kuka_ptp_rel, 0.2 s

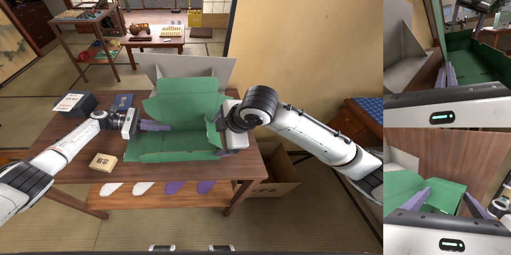R joints 50 32 -57 119 45 -97 153, 466 -91 842, 38 15 -91, -92 -4 -39, 110. L joints 45 27 -45 43 130 -79 75, 554 100 796, 4 -98 -20, -100 -4 -2, 3. Torso joints 312. Base. Head 0 50. Camera 147 0 1277, 64 0 -77, 0 -100 0

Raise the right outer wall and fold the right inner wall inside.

R: PTP_REL {A1 1.72, A2 -1.82, A3 -1.24, A4 -3.05, A5 1.76, A6 -1.40, A7 -3.61}
R: GRIP(109.9)
L: GRIP(0.3)
